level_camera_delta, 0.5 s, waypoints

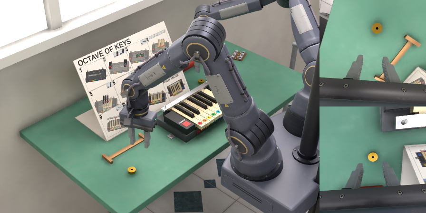R 149 1055 1708, 0 100 0, -72 0 -69, 40. L -82 1046 1241, 0 100 1, -93 0 38, 39. Base. Camera 1132, -1 59 81, 100 2 0

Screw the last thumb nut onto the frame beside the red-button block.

R500500501500501500500 L472509449499492500500 B500500500
